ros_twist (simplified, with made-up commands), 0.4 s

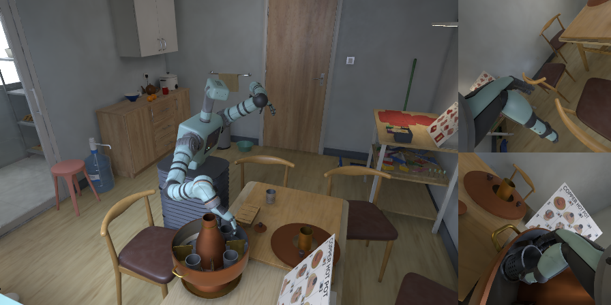R 506 -635 909, 1 0 -100, 99 -16 1, 46, tips 13 9 104, 17 67 105, 3 67 105. L 350 446 1069, 0 1 -100, -100 9 0, 81, tips 13 10 103, 18 -89 104, 3 -90 105. Base. Camera 876 -1447 1658, -36 83 -42, 92 39 -1

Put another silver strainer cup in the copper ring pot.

right_twist: {linear: {x: -0.001, y: 0.001, z: -0.023}, angular: {x: 0.00, y: 0.00, z: 0.00}}
right_gripper: {position: 0.031}
right_thumb: {thumb_x: 0.000, thumb_y: 0.000, thumb_z: 0.000}
right_index: {index_x: 0.000, index_y: 0.000, index_z: 0.000}
right_middle: {middle_x: 0.000, middle_y: 0.000, middle_z: 0.000}
left_twist: {linear: {x: 0.000, y: 0.000, z: 0.000}, angular: {x: 0.00, y: 0.00, z: 0.00}}
left_gripper: {position: 0.081}
left_thumb: {thumb_x: 0.000, thumb_y: 0.000, thumb_z: 0.000}
left_index: {index_x: 0.000, index_y: 0.000, index_z: 0.000}
left_middle: {middle_x: 0.000, middle_y: 0.000, middle_z: 0.000}
cmd_vel: {linear: {x: 0.000, y: 0.000}, angular: {z: 0.000}}
